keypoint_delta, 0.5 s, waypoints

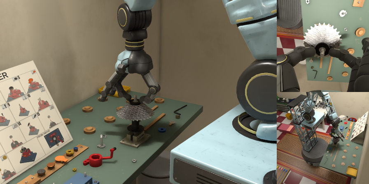R -11 470 1134, 0 100 0, -88 0 47, 32, tips 0 -30 158, 30 107 170, 0 25 160, -30 108 169. Camera 618, 0 36 93, 100 0 0

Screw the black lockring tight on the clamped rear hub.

R500501500466500489535500512t500512495i500493504m500481491r500491505
